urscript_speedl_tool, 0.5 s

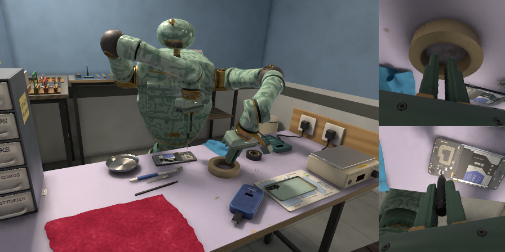R 12 306 810, -1 100 -2, -66 -2 -75, 11. L 160 365 697, -19 92 33, -88 -1 -47, 10. Base. Camera 419, 2 34 94, 100 -5 0

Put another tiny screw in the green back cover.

speedl(in_tool([0.000, 0.000, 0.000, 0.00, 0.00, 0.00]), a=5) # right
rq_move(255) # right
speedl(in_tool([-0.175, 0.130, 0.087, 0.00, -0.56, -0.01]), a=5) # left
rq_move(232) # left
set_base([0.000, 0.000, 0.000])
